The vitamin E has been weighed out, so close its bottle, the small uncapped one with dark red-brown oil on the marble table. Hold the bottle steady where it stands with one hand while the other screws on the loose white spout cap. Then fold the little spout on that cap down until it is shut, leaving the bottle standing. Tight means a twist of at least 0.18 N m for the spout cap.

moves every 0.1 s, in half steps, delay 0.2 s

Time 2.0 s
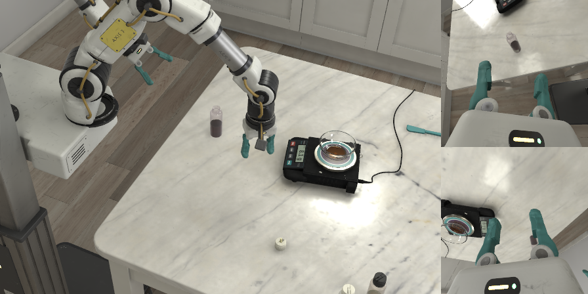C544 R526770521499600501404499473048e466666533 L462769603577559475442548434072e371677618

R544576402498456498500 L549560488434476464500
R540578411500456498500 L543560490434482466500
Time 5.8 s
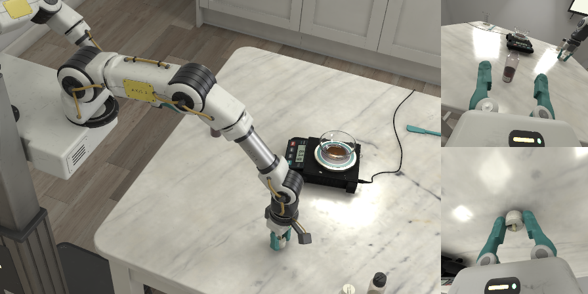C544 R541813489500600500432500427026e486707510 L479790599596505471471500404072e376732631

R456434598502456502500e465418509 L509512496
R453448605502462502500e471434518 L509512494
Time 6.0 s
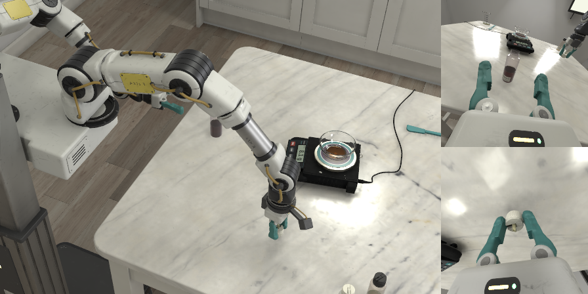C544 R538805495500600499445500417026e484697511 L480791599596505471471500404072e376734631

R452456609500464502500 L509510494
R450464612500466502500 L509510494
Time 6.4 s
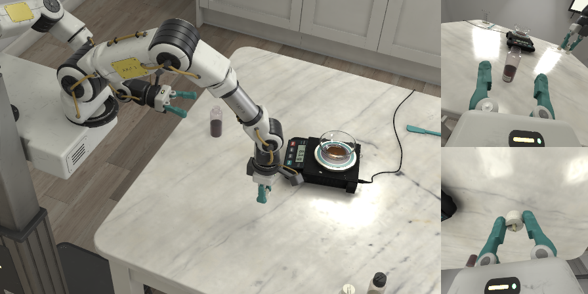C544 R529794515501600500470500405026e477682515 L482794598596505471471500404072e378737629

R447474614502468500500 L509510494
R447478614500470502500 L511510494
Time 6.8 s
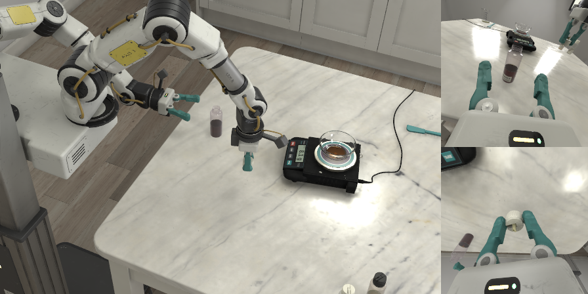C544 R520788537501600500491500400026e473673525 L484796597596505471471500404072e380739627

R449488614502470500500 L511508496
R447490616500470500500 L511508494
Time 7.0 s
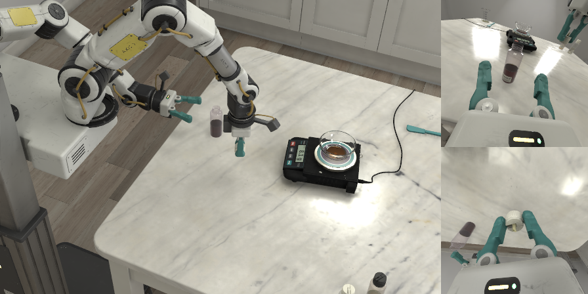C544 R514787548500600500501499400026e472671530 L486797597596505471471500404072e381740625

R447492614500468500500 L511508496
R453496603500470502500 L511506494
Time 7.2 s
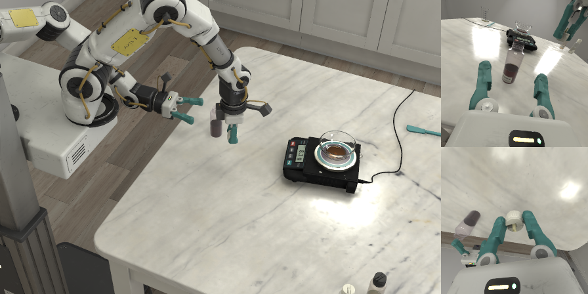C544 R510786559500600500512500401026e471669536 L487799596596505471471500404072e383741624

R460498587502474502500 L511506494
R471500563502480500500 L507504497
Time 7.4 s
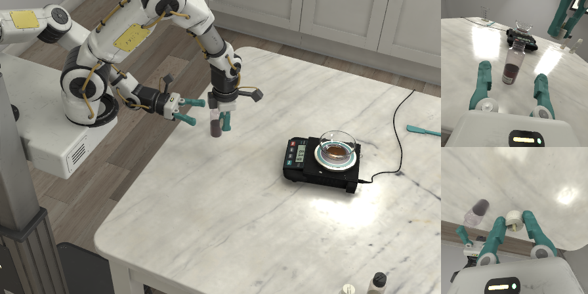C544 R504785570500600499522499403026e470669541 L489799596596505471471500404072e384742623

R480500543502486500500 L504502497
R487498519 L500500498
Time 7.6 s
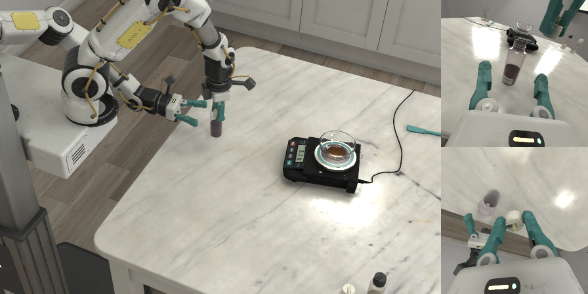C544 R500785580500600499531500405026e470669545 L490800596596505471471500404072e385743621

R493498505500498500500
L498498498
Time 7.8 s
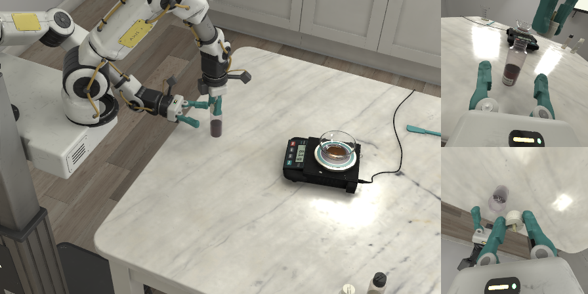C544 R498785584500600500537500407026e469670548 L491801595596505471471500404072e385743620

hold
hold
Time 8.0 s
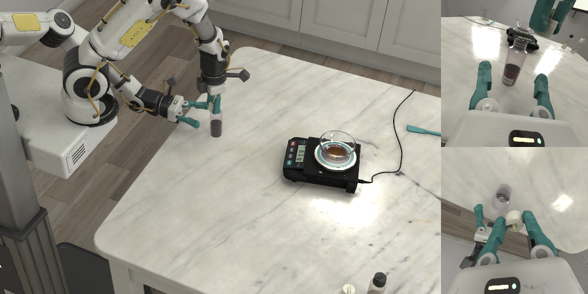C544 R498785585500600500537500407026e469670548 L491801595596505471471500404072e386744620

R500498508 L513502495
R504498520500498500500 L531508490
R508502531500494500500 L546512483
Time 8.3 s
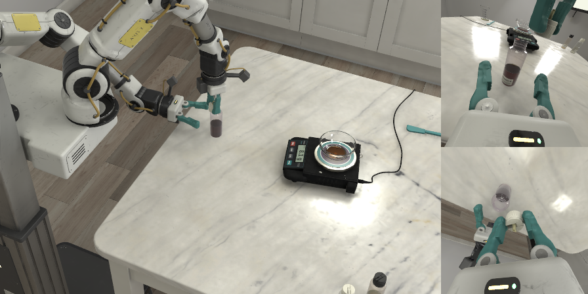C544 R498785585500600500537500407026e469670548 L491801595596505471471500404072e386744620

R509504535502494500500 L548510483500500500478
R505508527502494500500 L540504486
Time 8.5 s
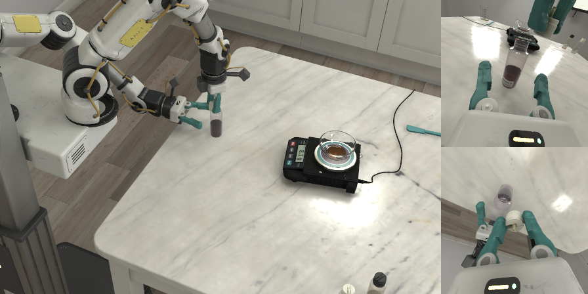C544 R498785586500600500537500407026e470670549 L493801595596505471471500404072e388745617

R501508516500494498500 L527500491
R499504504500496498500 L511498494
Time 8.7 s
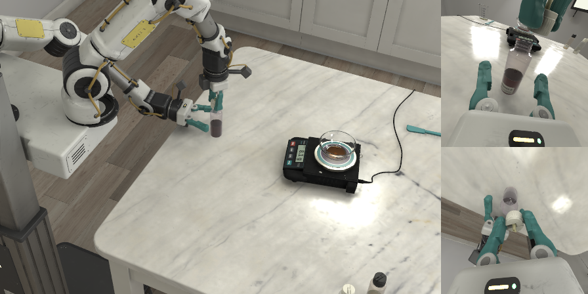C544 R499786590500600500540500408026e471672551 L499803593595505471471500404072e392747612

R498500500
hold
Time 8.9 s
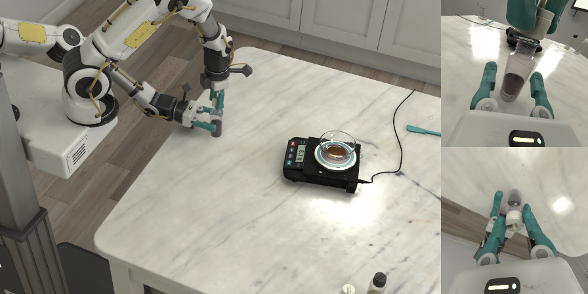C544 R500787592500600500542500409026e472673552 L502803592595505471470500404050e394748608

L496498501500498500470
hold
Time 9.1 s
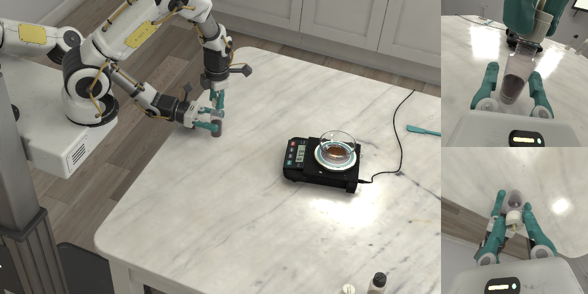C544 R500787593500600500542500409026e472673552 L503803592595505471471500404050e394749607

hold
L498498498
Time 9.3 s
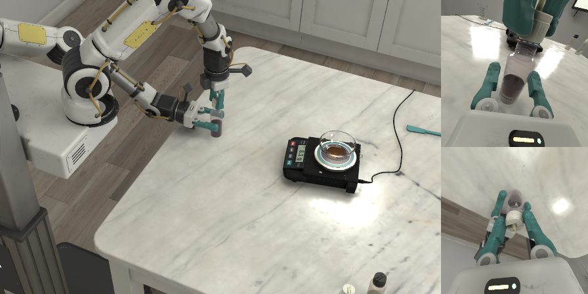C544 R500787593500600500542500409026e472673552 L503803592596505471471500404045e394749607

hold
hold
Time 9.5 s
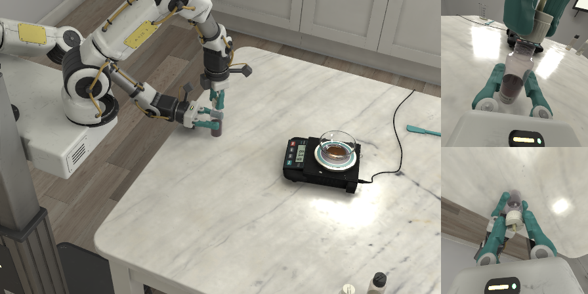C544 R500787593500600500542500409026e472673552 L503803592596505471471500404029e394749607

R498502500
R498508500
R498514500
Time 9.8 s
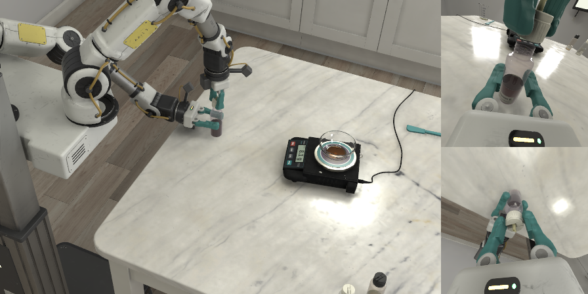C544 R500787593500600500542500409026e472673552 L503803592596505472472500404029e394749607

R496516501
R496514501
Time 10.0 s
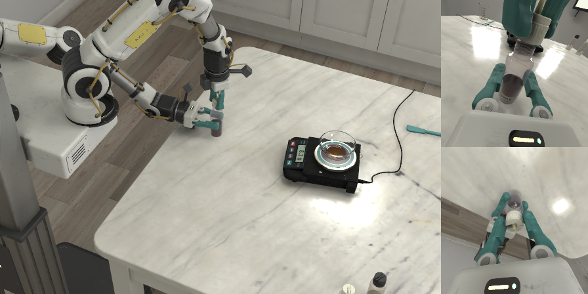C544 R500788593500600500542500409026e473674553 L503803592596505472472500404029e394749607

R498514498500502500500
R498506500500518500500
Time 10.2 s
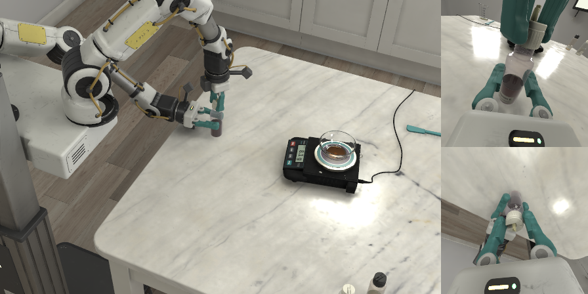C544 R500789593500600500542500409026e473675553 L503803592596505472472500404029e394749607

R498500498500538500500
R496500499500570500500
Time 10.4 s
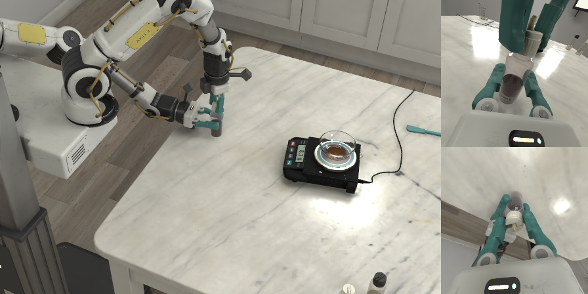C544 R500791593500600500542500409026e474676554 L503803592596505472471500404029e394749607

R498500498500596500500
R496500499500612500500
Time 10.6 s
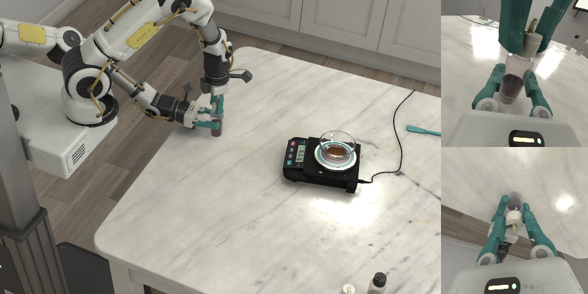C544 R500792593500600500531500405026e473676555 L503803592596505471471500404029e394749607

R498500500500614500500
R498500500502616500500
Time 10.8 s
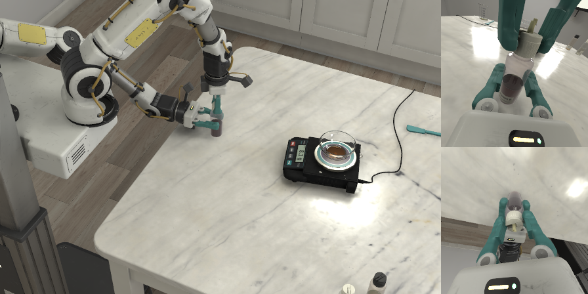C544 R500792593500600500501500400026e472675557 L503803592596505471471501404029e394749607

R498500500502616500500
R498500500502616500500
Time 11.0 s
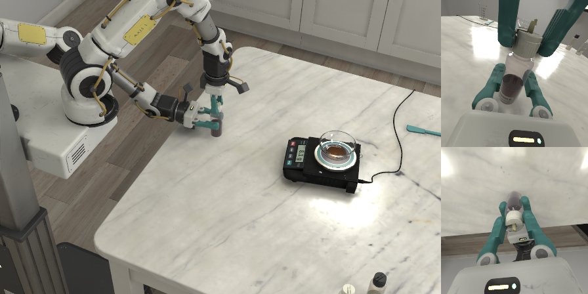C544 R500792593500600499463500407026e470675560 L503803592596505471471501404029e394749607

R498500500500616500500
R498500500500614500500
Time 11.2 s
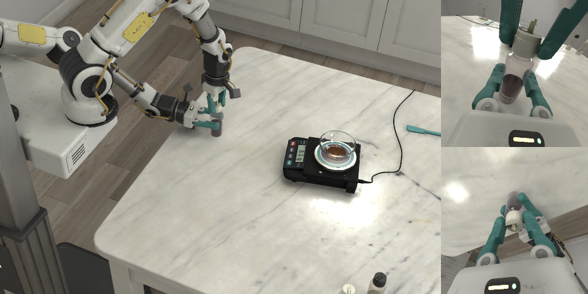C544 R500792593500600500430500429026e469674562 L503803592596505471471501404029e394749607

R498500500500616498500
R498500500500616498500
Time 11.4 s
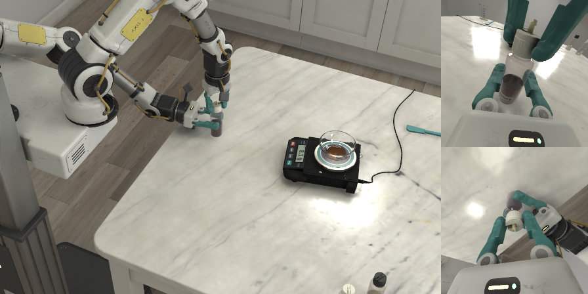C544 R500792593499600500408499461026e467674565 L503803592596505471471501404029e394749607

R498500500500616498500
R498500500502616500500
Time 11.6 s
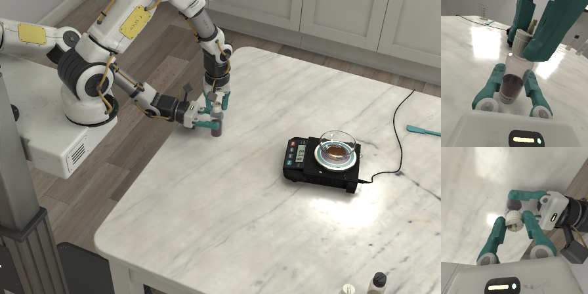C544 R500792593500600500400500499026e465674567 L503803592596505471471500404029e394749607

R498500500502616500500
R498500498500614500500
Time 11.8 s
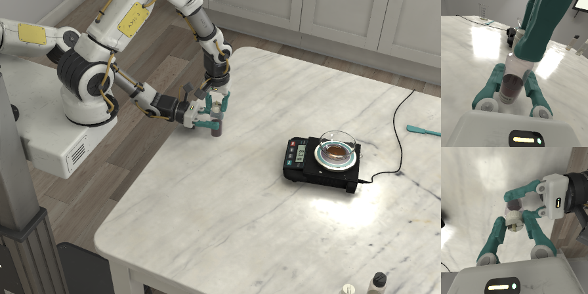C544 R500792593500600500404500528026e463674570 L503803592596505472471500404029e394749607

R496500501500616500500
R496500501500616500500
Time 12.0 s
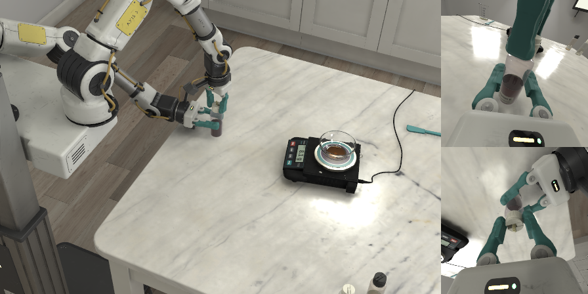C544 R500792593500600500429500570026e461675572 L503803592596505472471500404029e394749607

R496500501500616500500
R498500500500614500500
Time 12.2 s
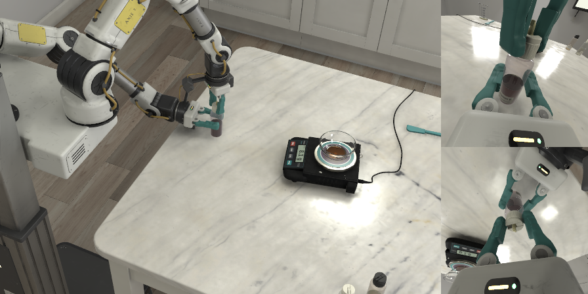C544 R500792593500600500461500592026e459675575 L503803592596505471471500404029e394749607

R498500500502614500500e476514531
R498500500502614500500
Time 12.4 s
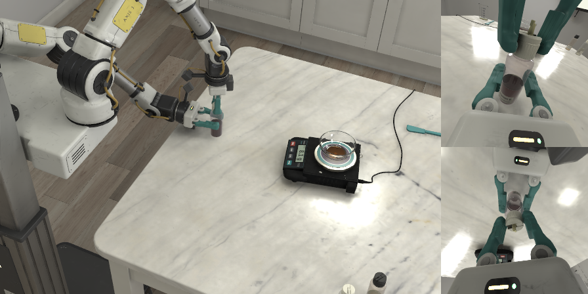C544 R500792593500600500500500600026e457676577 L503803592596505471471500404029e394749607

R496500501500614500500
R498500500500616500500
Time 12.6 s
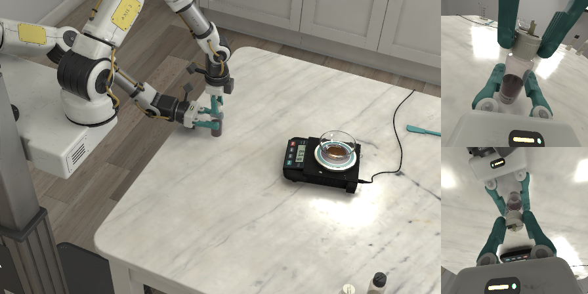C544 R500792593500600500538500592026e455677580 L503803592596505471471500404029e394749607

R498500500500614498500
R498500500502616498500
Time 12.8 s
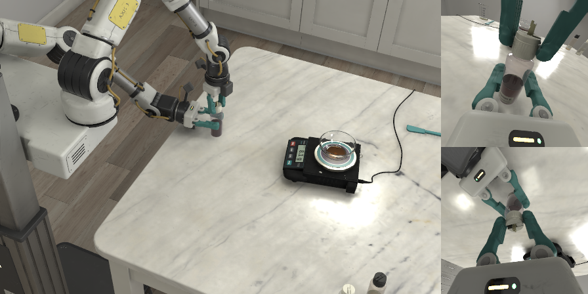C544 R500792593499600500571501571026e452678583 L503803592596505471471500404029e394749607

R498500500502616498500
R498500498500614500500
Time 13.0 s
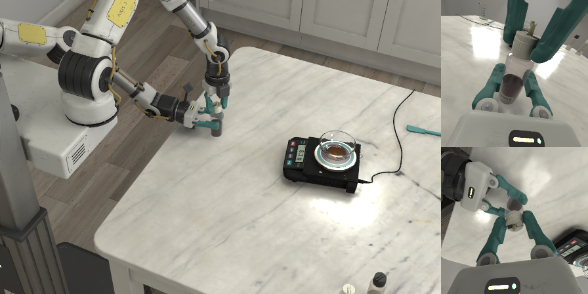C544 R500792593499600500592501539026e450680585 L503803592596505471471500404029e394749607

R498500498500606500500
R498498500500582498500
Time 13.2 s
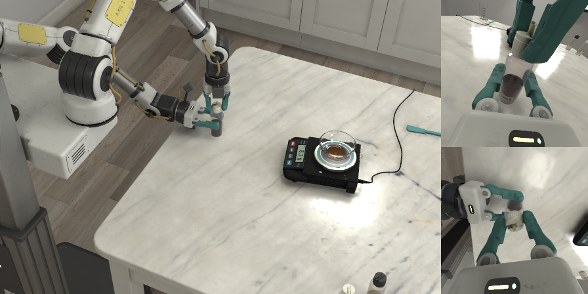C544 R500792593500600500600500500026e448681587 L503803592596505472471500404029e394749607

R498498500500556498500
R498498500500528500500
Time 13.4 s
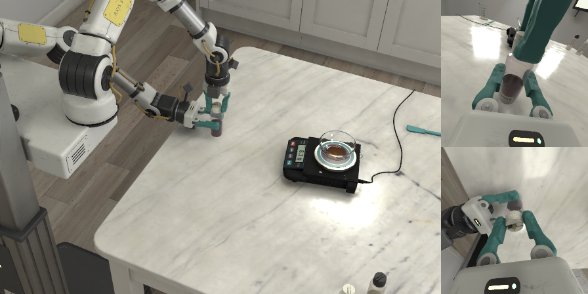C544 R500792593500600500593500464026e446683589 L503803592596505472471500404029e394749607

hold
hold
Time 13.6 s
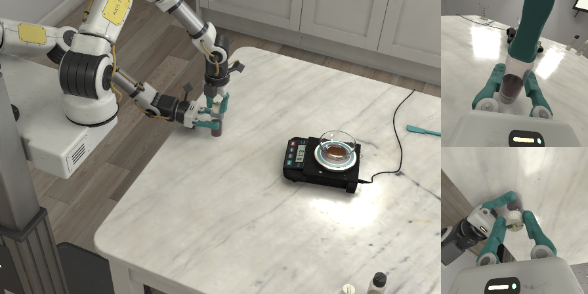C544 R500792593500600500585500448026e445684591 L503803592596505472471500404029e394749607

hold
R498498498500500500513
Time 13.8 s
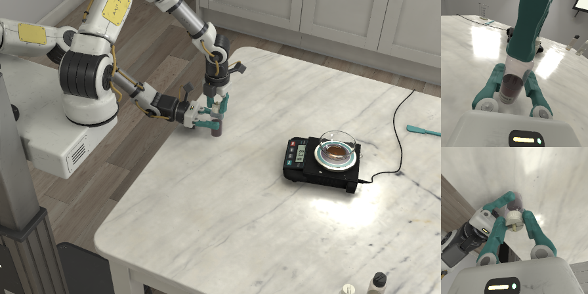C544 R500792593500600500581500441026e445684591 L503803592596505472471500404029e394749607

hold
hold
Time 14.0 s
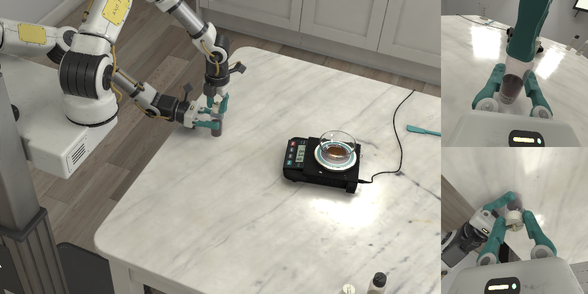C544 R500792593500600500581500441026e445684591 L503803592596505472472500404029e394749607

hold
hold
hold
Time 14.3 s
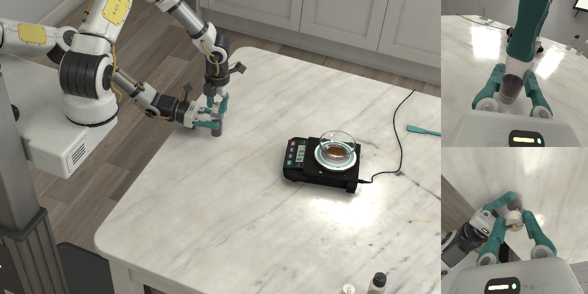C544 R500792593500600500581500441029e445684591 L503803592596505471471500404029e394749607

R496498499500490500500
R496498499500472500500
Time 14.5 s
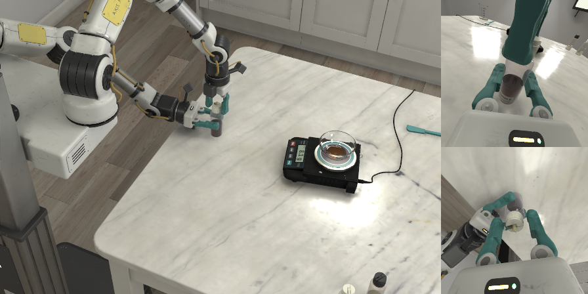C544 R500792593500600500581500441039e445684591 L503803592596505472471500404029e394749607

R498498498500442500500
R498498498500410498500
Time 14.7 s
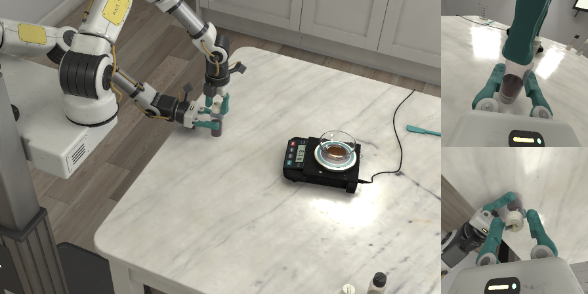C544 R500792593500600500582500443039e445684591 L503803592596505472471500404029e394749607

R498498500502388500500
R496498501502380500500
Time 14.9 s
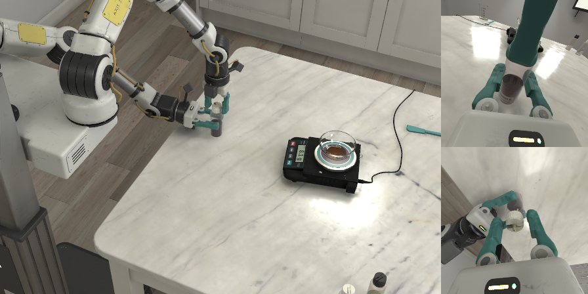C544 R500792593500600500590500457039e446683590 L503803592596505471471500404029e394749607

R498498498500378500500e521488482
R498498498500378500500
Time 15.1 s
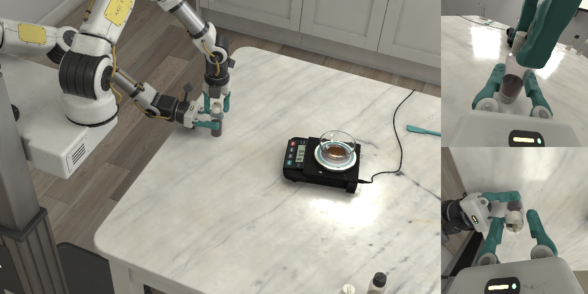C544 R500792593500600500599500483039e448681588 L503803592596505472471500404029e394749607

R498498498500378500500
R498498498500376500500
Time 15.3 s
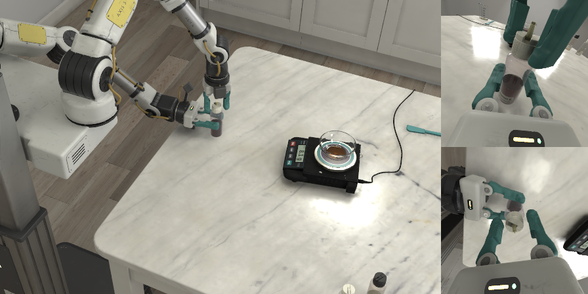C544 R500793593500600500594500534039e450680585 L503803592596505472471500404029e394749607

R498498498500378500500
R498498500500382500500
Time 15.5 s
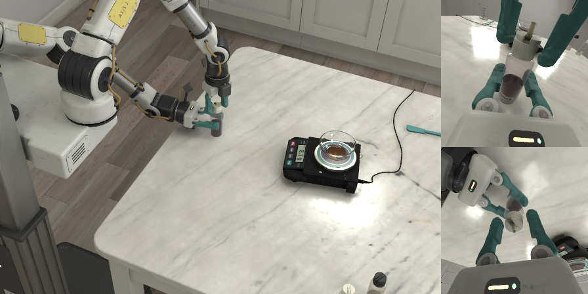C544 R500793593500600500572500569039e452679583 L503803592596505471471500404029e394749607

R498498500500400500480
R498498498500426500500
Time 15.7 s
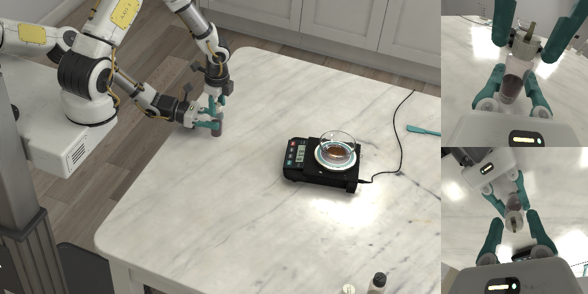C544 R500793593500600500547500588039e455677581 L503803592596505472471500404029e394749607

R498498498500456500500
hold
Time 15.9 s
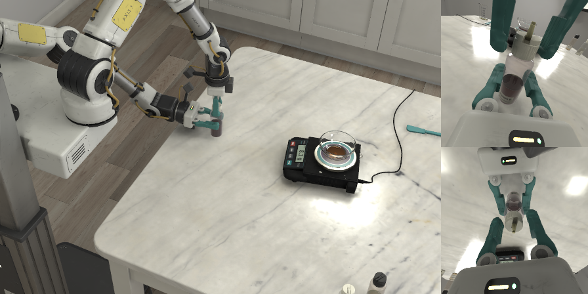C544 R500793593500600500502500600039e457676578 L503803592596505472471500404029e394749607

R496498501500504500500
R496498499500526500500
